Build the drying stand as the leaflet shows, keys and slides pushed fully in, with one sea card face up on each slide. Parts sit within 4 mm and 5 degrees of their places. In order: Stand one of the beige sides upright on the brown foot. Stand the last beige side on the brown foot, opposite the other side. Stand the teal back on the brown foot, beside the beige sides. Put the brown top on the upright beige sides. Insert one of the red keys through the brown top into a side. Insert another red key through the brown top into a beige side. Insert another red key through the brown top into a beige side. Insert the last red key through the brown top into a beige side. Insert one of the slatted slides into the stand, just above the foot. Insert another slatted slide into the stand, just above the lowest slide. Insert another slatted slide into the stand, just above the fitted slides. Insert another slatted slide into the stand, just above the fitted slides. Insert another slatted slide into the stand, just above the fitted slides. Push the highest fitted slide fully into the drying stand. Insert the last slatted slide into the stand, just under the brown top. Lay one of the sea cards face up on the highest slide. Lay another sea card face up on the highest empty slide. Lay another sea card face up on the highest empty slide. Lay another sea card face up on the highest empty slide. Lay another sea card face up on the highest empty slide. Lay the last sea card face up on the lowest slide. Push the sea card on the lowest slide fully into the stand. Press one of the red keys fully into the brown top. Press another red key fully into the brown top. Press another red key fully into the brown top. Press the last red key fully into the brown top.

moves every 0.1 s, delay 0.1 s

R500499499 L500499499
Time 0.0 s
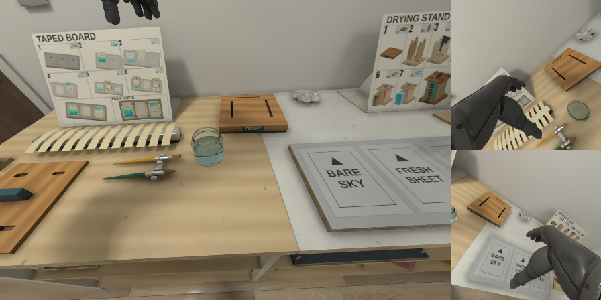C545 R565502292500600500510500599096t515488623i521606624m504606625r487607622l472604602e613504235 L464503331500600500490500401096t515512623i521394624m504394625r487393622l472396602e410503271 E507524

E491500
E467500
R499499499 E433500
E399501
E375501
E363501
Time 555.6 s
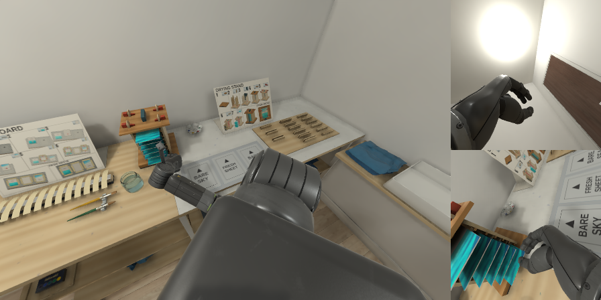C546 R428642371429542557571538560013t515533624i523561625m506560625r490540566l478539560e511635300 L342618161404500527496599485013t515467624i524439626m506439625r490460566l478461560e460631153 E437546

B527555470
B524551474
B521543478
B516534482
B512524487
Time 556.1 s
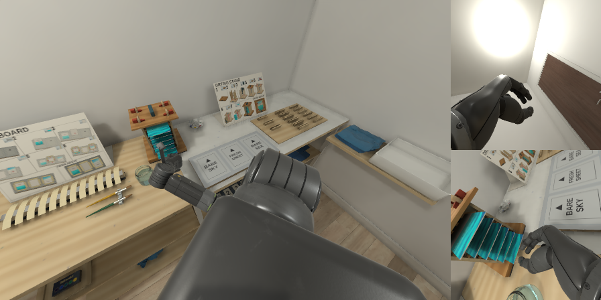C546 R428642372429542557571538560013t515533624i523561625m506560625r490540566l478539560e513635300 L342619161404500528496599485013t515467624i524439626m506439625r490460566l478461560e461632154 E437546

B506514493
hold
hold
hold
hold
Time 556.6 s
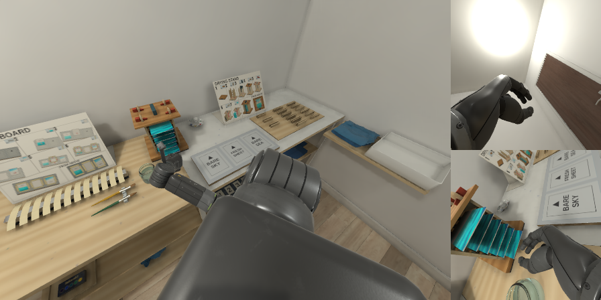C546 R428642372429542557571538559013t515533624i523561625m506560625r490540566l478539560e512635299 L342618161404500528496599485013t515467624i524439626m506439625r490460566l478461560e460632153 E437546

hold
hold
hold
hold
hold
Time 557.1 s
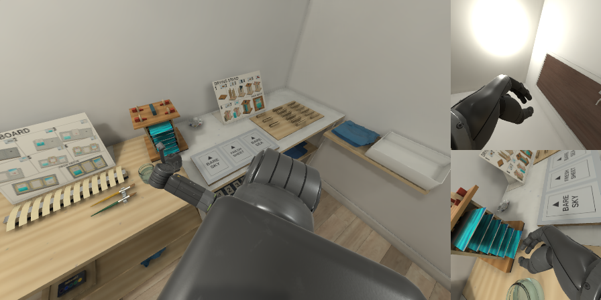C546 R428642371429542557571538560013t515533624i523561625m506560625r490540566l478539560e512635299 L342619161404500528496599485013t515467624i524439626m506439625r490460566l478461560e460631153 E437546

hold
hold
hold
R506500502502499501500t500494500i500506500m500506500
R512499504505499502500t500488500i500511500m500512500
R515496504509501502500t500484500i500516500m500517500
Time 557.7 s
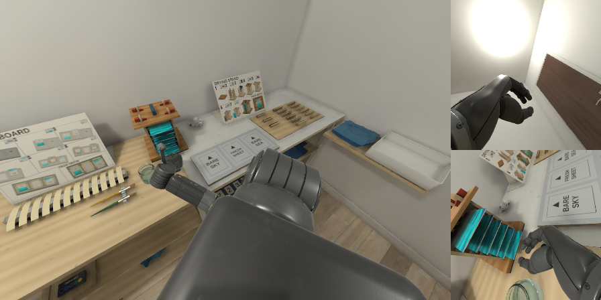C546 R430642372428540558570537561023t515528624i523566625m506566625r490540566l478539560e515636299 L342619160404500528496599485013t515467624i524439626m506439625r490460566l478461560e460631153 E437546

R511492503512503502500t500482500i500518500m500518500
R502486501514506500500t500485500i500514500m500514500
R493478502513508497500
R486468507510511493500
R484463514506512491500e456490514
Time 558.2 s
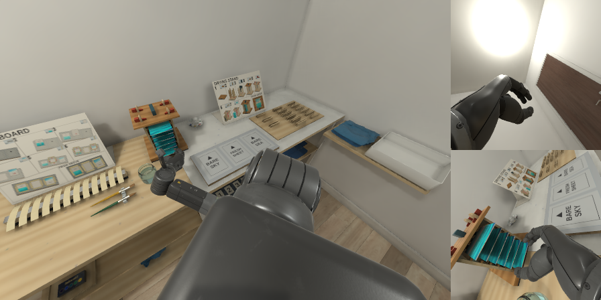C546 R431634373435528570576524561061t515509625i523584625m506585625r490540566l478539560e514636298 L342618160404500527496599485013t515467624i524439626m506439625r490460566l478461560e460631153 E437546

R486463521501510489500e458485524
R491468527496508489500e467481533
R496476525495506492500e476483529
R499484519495504495500
R501492510497501497500
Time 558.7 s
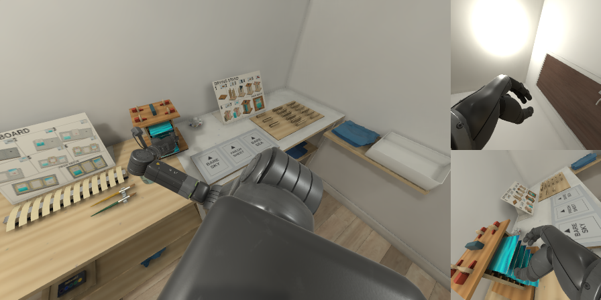C547 R427618384452539578587510548062t515508625i523585625m506585625r490540566l478539560e494628310 L342619160404500527496599485013t515467624i524439626m506439625r490460566l478461560e460631152 E437546

R501496504499500499500
hold
hold
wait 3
R496500509500501500500
R492500518500502500500
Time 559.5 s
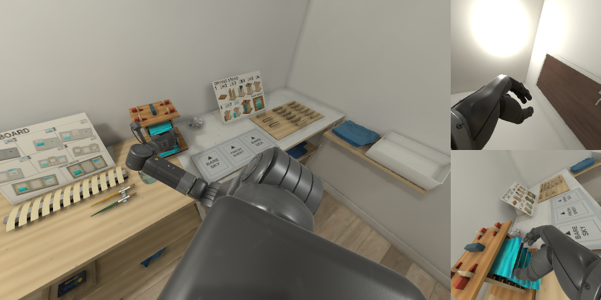C546 R427617386453541578587510548062t515508625i523585625m506585625r490540566l478539560e493627311 L342619160404500527496599485013t515467624i524439626m506439625r490460566l478461560e460631152 E437546

R489499524
R487499525
R487499525
R487499524
R488499522
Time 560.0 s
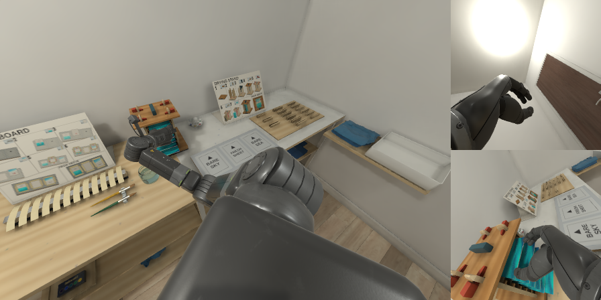C547 R420617398454541579588510546062t515508625i523585625m506585625r490540566l478539560e485620317 L342619160404500527496599485013t515467624i524439626m506439625r490460566l478461560e460631152 E437546

R490499518
R495500511
R500500503
R506499491
R512499481
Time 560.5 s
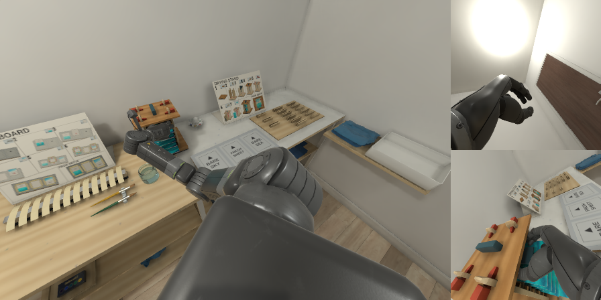C547 R417617404454541579588510546062t515508625i523585625m506585625r490540566l478539560e482617319 L342619160404500527496599485013t515467624i524439626m506439625r490460566l478461560e460631152 E437546

R518499470e520518488
R521500465
R518506473497500499500
R512512485494500497500
R506516497493500496500
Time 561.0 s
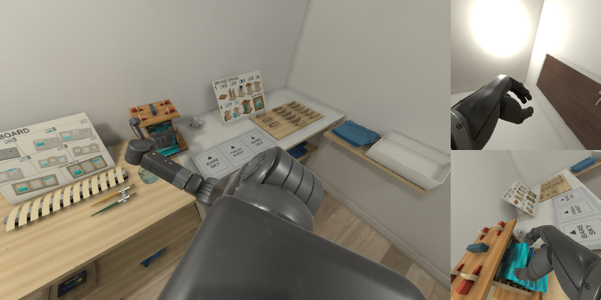C546 R424618390454542578588510546062t515508625i523585625m506585625r490540566l478539560e490625313 L342618160404500528496599485013t515467624i524439626m506439625r490460566l478461560e460631153 E437546

R502517501493500495500
R501512502495500497500
hold
R501500501
hold
